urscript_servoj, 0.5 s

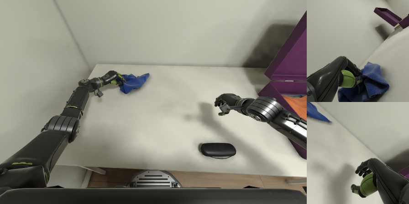R joints 4 73 -16 127 38 -60 48, 430 -334 101, 11 -1 -99, 99 0 11, 35, tips 15 22 124, 21 72 125, 4 72 125, -13 72 122, -27 74 109. L joints 48 21 -17 35 108 -56 -91, 683 204 60, 43 -51 -75, -49 56 -66, 0, tips 16 -39 125, 22 -54 126, 3 -47 126, -12 -47 122, -28 -49 109. Torso joints 383. Base. Head 0 52. Camera 98 -1 585, 62 0 -79, 0 -100 0
servoj([0.0710, 1.2673, -0.2761, 2.2232, 0.6602, -1.0465, 0.8365]) # right
rq_move(162) # right
set_thumb([0.015, 0.022, 0.124]) # right
set_index([0.021, 0.072, 0.125]) # right
set_middle([0.004, 0.072, 0.125]) # right
set_ring([-0.013, 0.072, 0.122]) # right
set_little([-0.027, 0.074, 0.109]) # right
servoj([0.8381, 0.3598, -0.2920, 0.6149, 1.8858, -0.9834, -1.5969]) # left
rq_move(255) # left
set_thumb([0.016, -0.039, 0.125]) # left
set_index([0.022, -0.054, 0.126]) # left
set_middle([0.003, -0.047, 0.126]) # left
set_ring([-0.012, -0.047, 0.122]) # left
set_little([-0.028, -0.049, 0.109]) # left
set_torso([0.383])
set_base([0.000, 0.000, 0.0000])
set_head([0.0011, 0.9060])

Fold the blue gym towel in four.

rq_move(163) # right
set_thumb([0.015, 0.021, 0.124]) # right
set_ring([-0.012, 0.072, 0.121]) # right
servoj([0.8351, 0.4208, -0.3273, 0.8058, 1.8633, -1.0010, -1.4136]) # left
set_thumb([0.020, -0.081, 0.102]) # left
set_index([0.019, -0.029, 0.114]) # left
set_middle([0.005, -0.036, 0.119]) # left
set_ring([-0.012, -0.048, 0.122]) # left
set_head([-0.0011, 0.9072])
